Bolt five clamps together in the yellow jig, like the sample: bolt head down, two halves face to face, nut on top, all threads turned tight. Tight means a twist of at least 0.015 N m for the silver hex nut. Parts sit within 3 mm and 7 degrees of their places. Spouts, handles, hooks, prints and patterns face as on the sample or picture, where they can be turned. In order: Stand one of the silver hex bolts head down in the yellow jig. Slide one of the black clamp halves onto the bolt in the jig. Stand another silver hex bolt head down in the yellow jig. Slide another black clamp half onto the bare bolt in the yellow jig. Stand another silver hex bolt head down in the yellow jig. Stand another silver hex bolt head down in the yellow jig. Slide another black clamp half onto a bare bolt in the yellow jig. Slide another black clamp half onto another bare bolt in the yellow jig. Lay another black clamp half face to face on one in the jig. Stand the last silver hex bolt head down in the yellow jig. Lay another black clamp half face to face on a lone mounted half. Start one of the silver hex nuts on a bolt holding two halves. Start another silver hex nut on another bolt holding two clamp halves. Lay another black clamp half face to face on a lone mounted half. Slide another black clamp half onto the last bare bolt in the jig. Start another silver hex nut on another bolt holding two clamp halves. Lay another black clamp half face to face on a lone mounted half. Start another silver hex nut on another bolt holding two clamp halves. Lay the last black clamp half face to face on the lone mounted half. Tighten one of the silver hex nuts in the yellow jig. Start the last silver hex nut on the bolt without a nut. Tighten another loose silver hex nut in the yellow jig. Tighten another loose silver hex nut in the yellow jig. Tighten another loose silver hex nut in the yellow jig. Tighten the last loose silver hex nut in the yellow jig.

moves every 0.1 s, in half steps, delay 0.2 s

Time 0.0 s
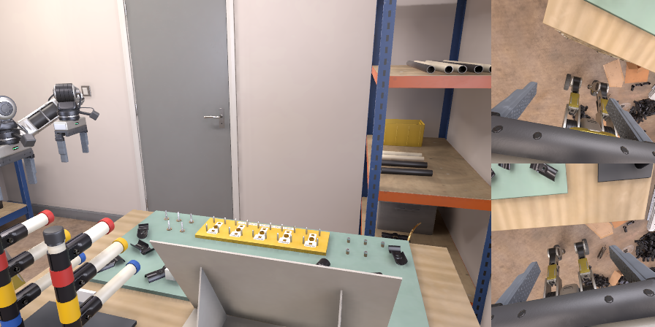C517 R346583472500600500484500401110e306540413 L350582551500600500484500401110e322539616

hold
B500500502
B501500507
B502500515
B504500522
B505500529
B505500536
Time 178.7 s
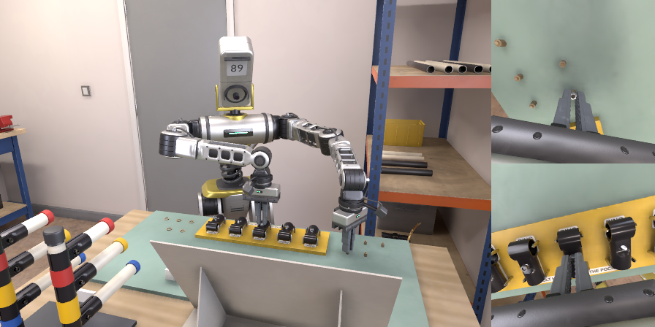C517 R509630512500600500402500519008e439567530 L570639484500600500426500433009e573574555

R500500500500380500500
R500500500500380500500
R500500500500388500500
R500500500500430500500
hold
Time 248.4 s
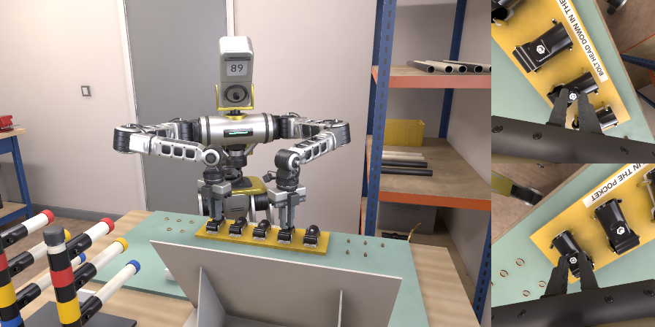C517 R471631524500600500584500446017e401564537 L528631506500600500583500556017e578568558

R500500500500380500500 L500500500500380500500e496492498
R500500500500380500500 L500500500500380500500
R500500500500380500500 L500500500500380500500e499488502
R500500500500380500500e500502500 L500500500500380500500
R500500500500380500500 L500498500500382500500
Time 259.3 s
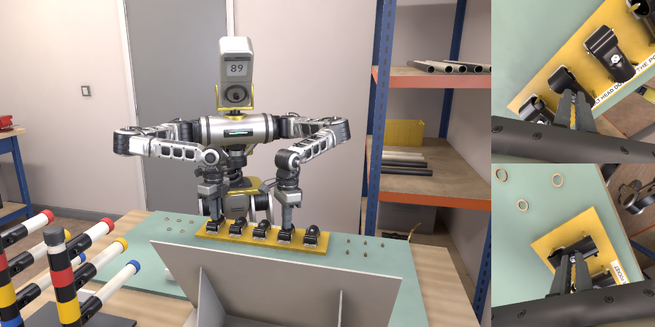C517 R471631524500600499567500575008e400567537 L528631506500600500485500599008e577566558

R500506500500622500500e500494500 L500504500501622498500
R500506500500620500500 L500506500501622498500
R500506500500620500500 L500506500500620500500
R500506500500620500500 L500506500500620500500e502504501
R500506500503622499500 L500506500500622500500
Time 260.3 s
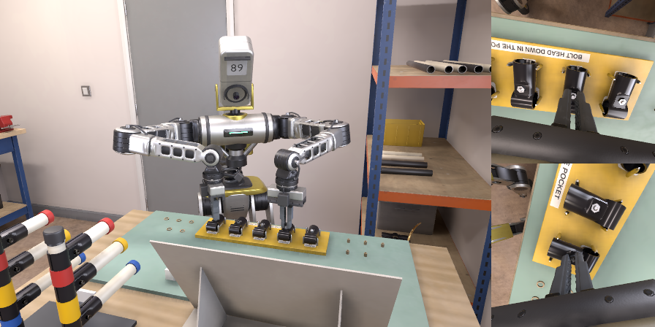C517 R471631524500600500520500402008e400565537 L528631506500600500588500452008e578569558

hold
R500500500500500500500 L500500500
R500496500500492500500 L500496500500492500500
R500496500500452500500 L500496500500452500500
R500498500500406500500 L500498500500406500500e501490503
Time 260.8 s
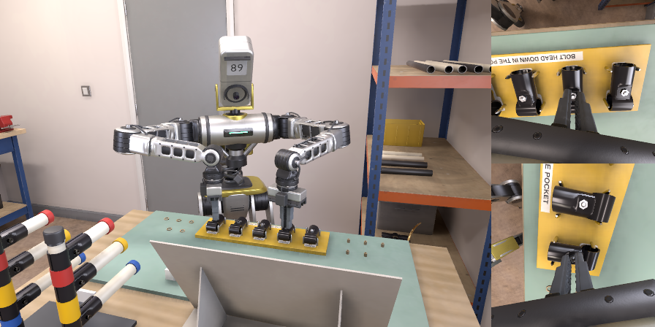C517 R471631524500600500508500400008e401565537 L528631506500600500582500443008e578569558

R500500500500384500500e500500500 L500500500500384500500
R500500500500380500500 L498498499500382500500
R500500500500380500500 L500500500500382500500
R500502500500380500500 L500502500500380500500
R500500500500382500500 L500500500500380500500e496494498
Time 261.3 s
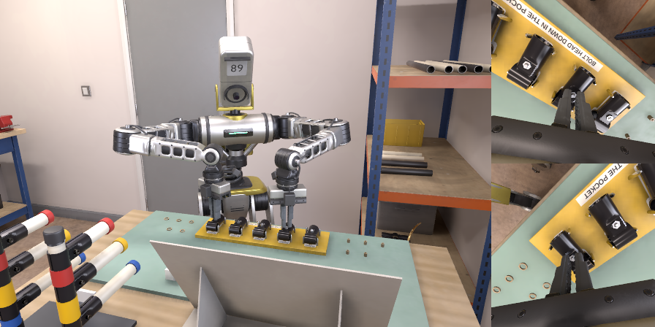C517 R471630524500600500578500437008e400565537 L528630506500600500598500519008e578567558

R500500500500382500500e497498501 L500500500500380500500
R500500500500380500500 L500500500500380500500
R500500500500380500500 L500500500500380500500
R500500500500380500500 L500500500500380500500e499488502
R500500500501380498500 L500500500500380500500
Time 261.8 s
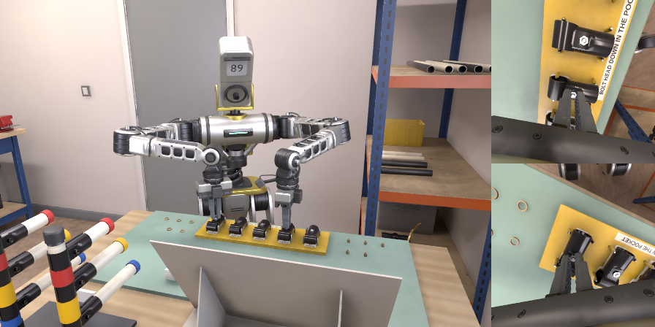C517 R471630524500600500591500542008e400566537 L528630506500600500525500597008e577566558

R500500500500380500500e497500501 L500500500500380500500
R500502500500380500500 L500500500500380500500
R500500500500380500500 L500500500500382500500e499490502
R500500500500380500500 L500500500499382502500
R500500500500380500500 L500500500500380500500e499490502
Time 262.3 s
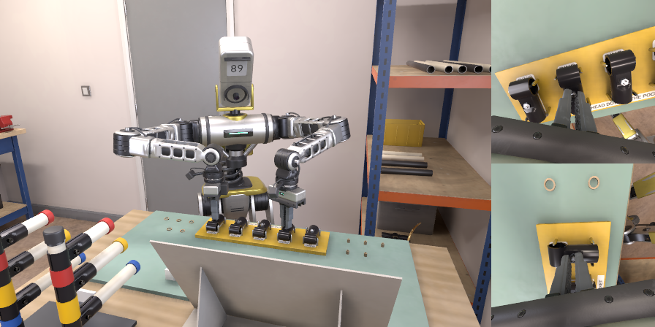C517 R471630524500600500501500600008e400567537 L528630506500600500424500564008e577564558

R500500500500382500500 L500500500502380501500
R498500499500382500500e499498502 L500500500500380500500e497488501
R500500500500380500500 L500500500500380500500
R500500500500380500500 L500500500500380500500
R500500500500380500500 L500500500500380500500e496488500
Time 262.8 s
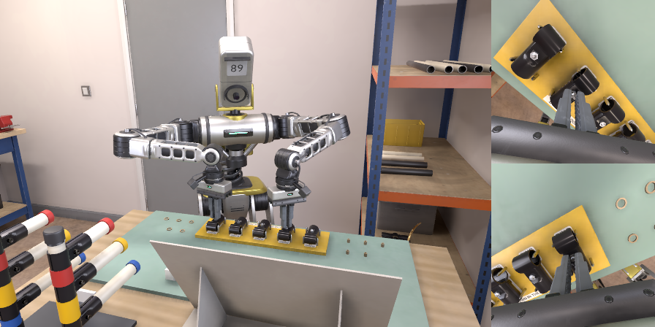C517 R471630524500600500411500545008e400568537 L528630506500600500409500459008e576562558

R500502500500380500500 L500500500500380500500
R500500500500380500500 L500500500500382500500e495482502
R500500500500380500500 L500502500500382500500
R500500500500390500500e497496501 L500500500498388499500
R500500500500430500500 L500500500500430500500
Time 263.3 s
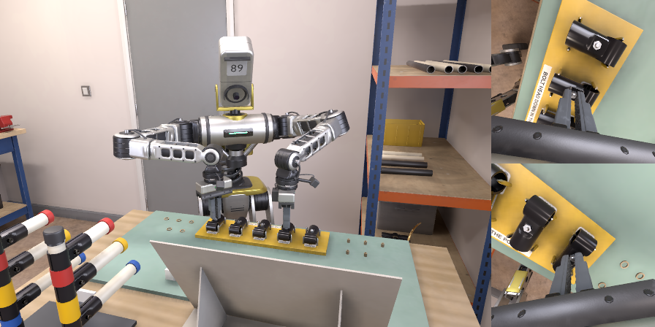C517 R471630524500600500421500439008e400569537 L528630506500600501497501400008e575558558

L500500500500474500500
L500500500
hold
hold
R500504500 L500504500
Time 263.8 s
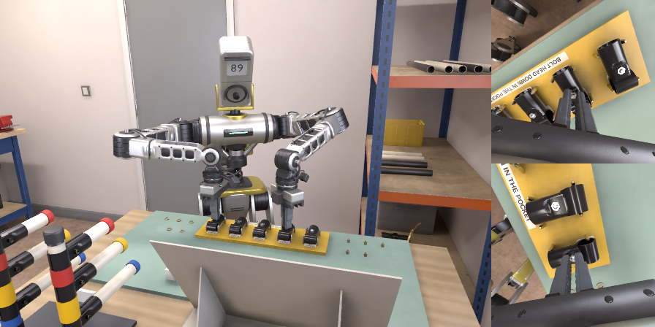C517 R471630524500600500463500407008e400569537 L528630506500600500549500413008e574557558

R500508500500508500500 L500508500499508502500
R500508500500550500500 L500506500500550500500
R500504500500594500500 L500504500500596500500
R498506499502616501500 L500504500500616500500e503510499
R500506500502620501500 L500504500500620500500
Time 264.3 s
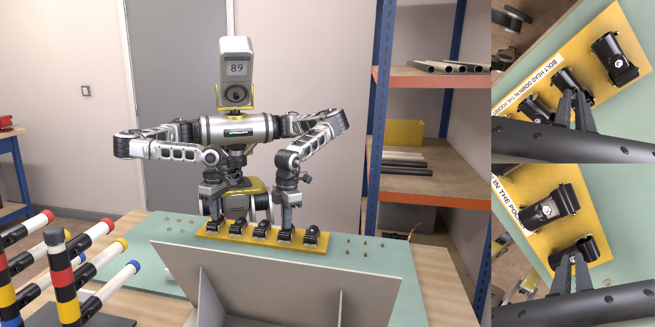C517 R471631524500600500441500419008e400569537 L528631506500600500525500403008e575558558

R500504500500620500500e500496500 L500504500501622498500
R500506500500620500500 L500504500501622498500
R500506500500622500500 L500504500500620500500
R500504500500622500500e500498500 L500504500500620500500e503510499
R500504500500620500500 L500504500501622498500
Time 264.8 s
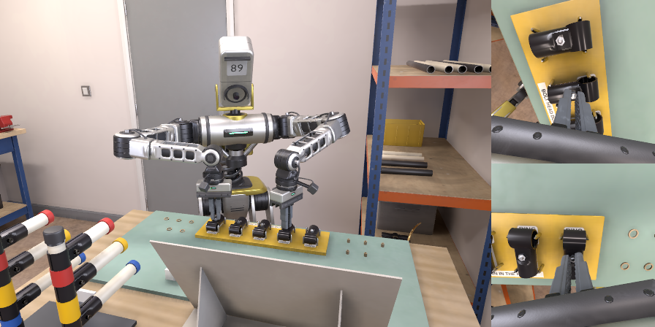C517 R471631524500600500401500516008e400569537 L528631506500600500424500435008e576561558

R499506502501620498500 L500504500501622498500
R500506500501622498500 L500504500502622501500e501512498
R500506500502622501500e500494500 L500504500502620501500
R500506500502620501500 L500504500500620500500
R500504500500620500500 L502504501500622500500e501506498
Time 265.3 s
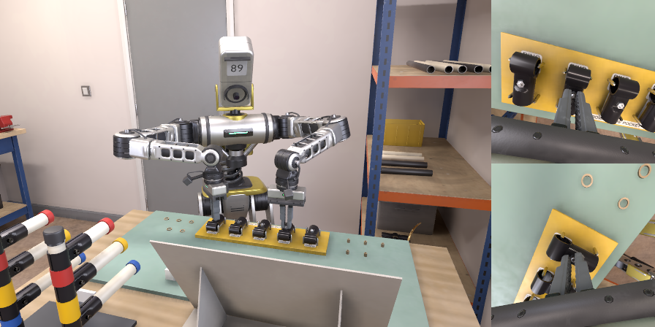C517 R471631524500600500472500596008e400569537 L528631506500600500408500540008e577564558

R500504500500622500500 L502504501501622498500
R500506500500622500500 L500504500500620500500
R500506500500620500500 L500504500500620500500e502506501
R500504500500620500500 L500504500500620500500
R498506499500620500500 L500504500501620498500
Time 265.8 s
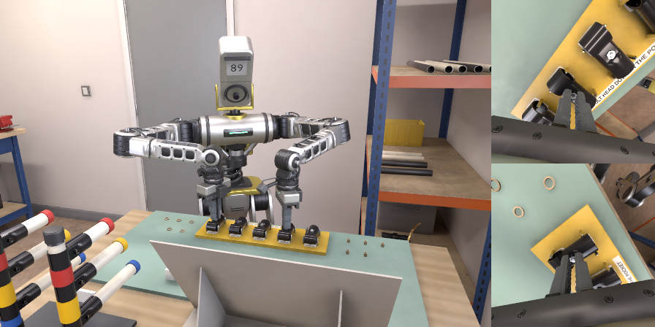C517 R471631524500600500575500567008e400568537 L528631506500600500496500600008e577566558

R500506500500620500500e500494500 L500504500501620498500e502508501
R500506500500620500500 L500504500500620500500
R500506500500620500500 L500504500500620500500e504504502
R500506500500620500500 L503504499500620500500
R500506500500620500500 L503504499500620500500
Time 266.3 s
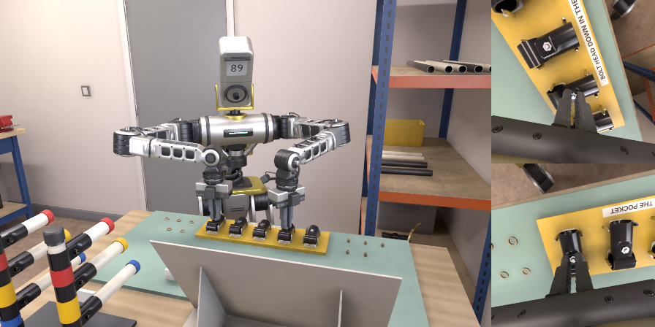C517 R471631524500600500593500462008e400567537 L527631506500600500588500547008e577568558

R500506500503620499500 L500504500500618500500e500502500
R500506500503612499500 L500504500501610498500
R502506501500572500500e503496499 L501504498501570498500
R502506501 L503504499500526500500
hold
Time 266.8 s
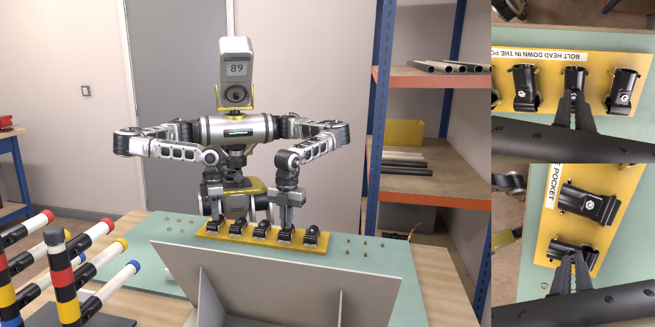C517 R470631524500600500513500401008e400567537 L527631506500600500585500447008e577569558

hold
R502500501 L500500500
R502496501500492500506 L500496500500490500506
R500496500500456500500 L501494498500452500500
R500498500500414500500 L501496498500408500500
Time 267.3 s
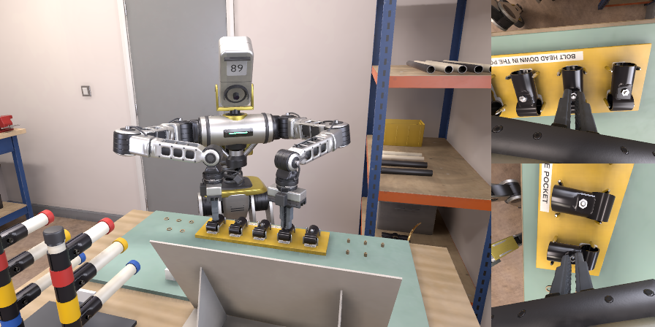C517 R471631524500600500509500400009e400566537 L528631506500600500582500443008e578569558

R499500497500394500500 L500500500500388500500e498494499
R500500496500392500500 L500500500500386500500
R501500498500392500500 L500500500500386500500e496492498
R501500498500392500500 L501500498500384500500
R501500498500390500500 L501500498500384500500e496494498
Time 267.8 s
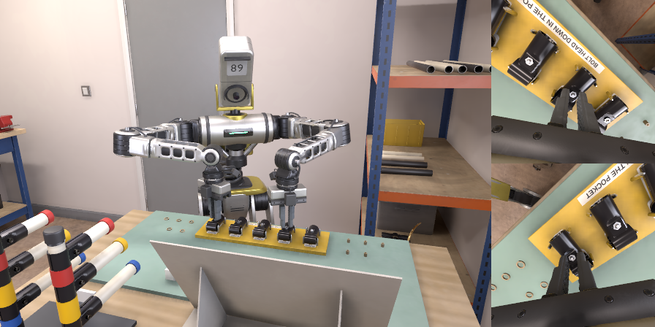C517 R471630524500600500579500439014e400567537 L528630506500600500596500527014e578568558

R501500498500398500500 L500500500500384500500
R501504498500436500500 L498500499500384500500e499490502
R500506500 L500500500500386500500
R500506500 L501500498500386500500
R500504500 L501502498500384500500e499492502
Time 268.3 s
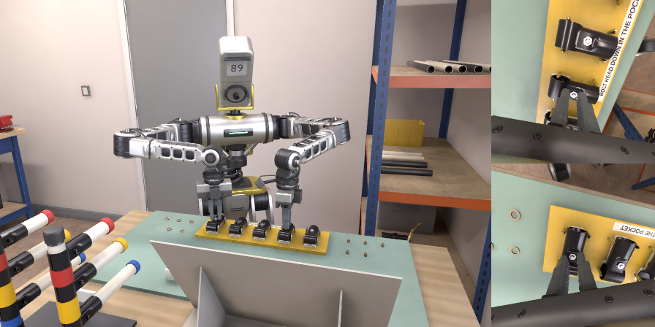C517 R471631523500600500599500514014e400568537 L528630506500600500521500598014e577566558

R500502500500500500500e500496500 L501500498500384500500
Re500494500 L500500500500384500500
L500500500500384500500
L500500500500386500500
L501500498499386502500e499490502
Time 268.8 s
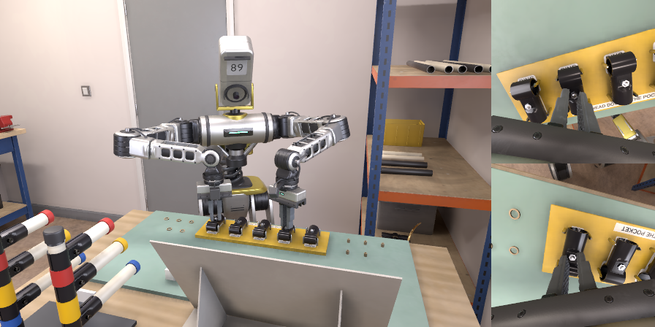C517 R471631523500600500599500514014e400568537 L528630505500600500423500564014e576563558

L500500500499392502500
L500504500502432501500
L498506499500476500500
L500506500
hold
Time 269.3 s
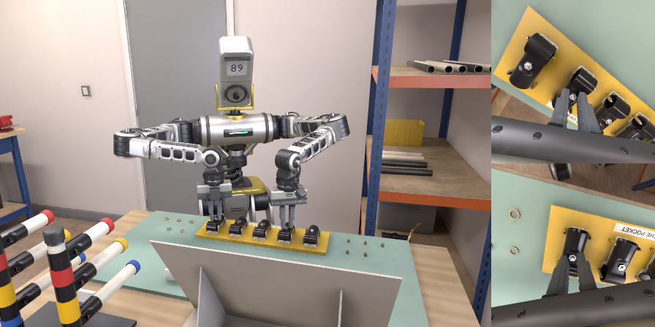C517 R471631523500600500599500514014e400568537 L528631505500600500401500486014e576562558

L500502500
hold
hold
R500500500500500500486 L500500500500500500486
hold
hold
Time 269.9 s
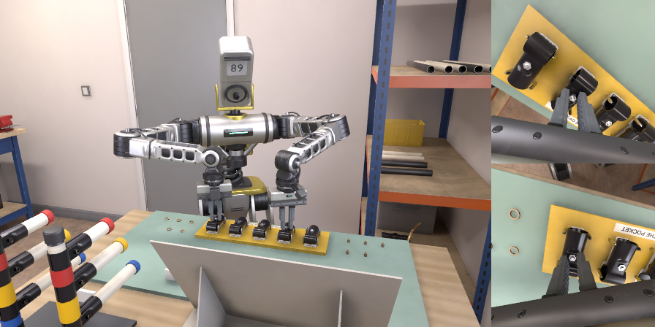C517 R471631523500600500599500514014e400568537 L528631505500600500401500486014e576563558

hold
R500500500500508500500 L500500500500508500500
R497500501500546500500 L500500500500546500500
R497500501500586500500 L497500501500586500500
R497500501500598500500e499494502 L497500501500598500500e497506496
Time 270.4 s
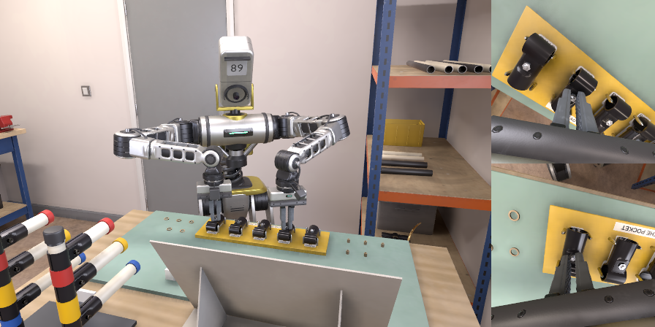C517 R471631523500600500600500508009e400568537 L528631505500600500400500493010e576563558

R497500501500590500500 L497500501500590500500
R499500502500564500500 L499500502500564500500
R500500500500536500500 L500500500500536500500
R500500500500516500500
L500500500500504500500
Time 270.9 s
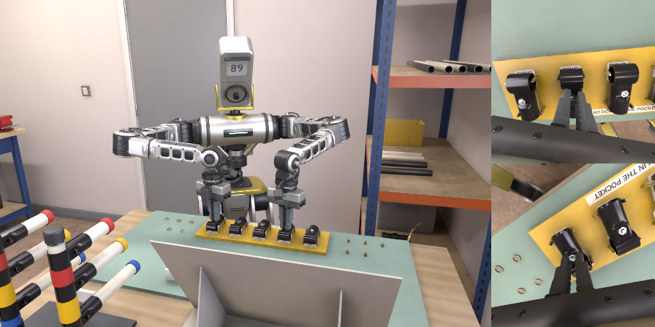C517 R470631524500600500579500439009e400568537 L527631505500600500421500561009e576565557

hold
hold
R500500500500500500510 L500500500500502500510
R500500500500500500505 L500500500500500500504
hold
hold
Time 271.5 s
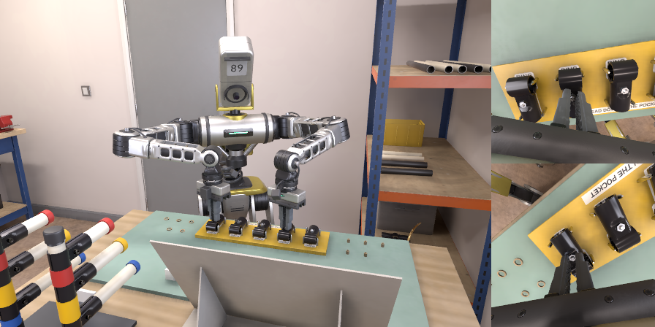C517 R470631524500600500577500436020e400568537 L527631505500600500423500564014e576565557

hold
hold
R500486500 L500486500
R500472500 L500472500
R500458500 L500458500
R500452500502500501536 L500452500500500500536e498472504
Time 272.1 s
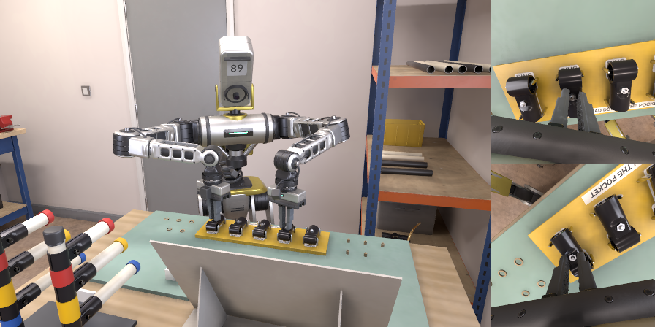C517 R470630524500600500577500436014e400567537 L527630505500600500423500564013e576564557

R500456500 L502456501
R500466500500500500500 L500466500
R500480500 L500482500
R500494500 L500494500
hold
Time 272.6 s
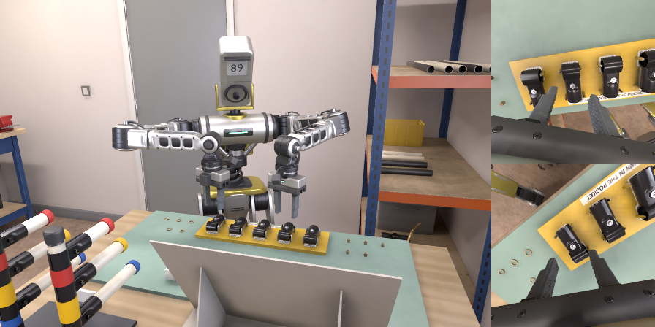C517 R470619524500600500577500436050e399562538 L527619505500600500423500564049e576559558

hold
hold
hold
hold
hold
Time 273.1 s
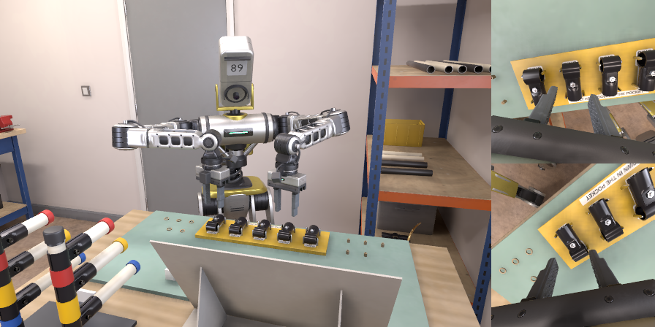C517 R470618524500600500577500436050e399562538 L527618505500600500423500564049e576558559

hold
hold
hold
hold
hold
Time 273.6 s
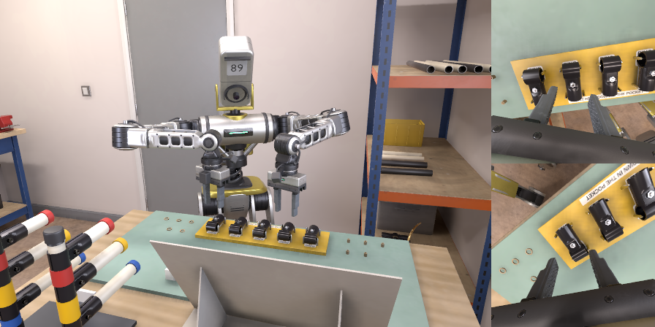C517 R470618524500600500577500436050e399562538 L527619505500600500423500564049e576558559

done
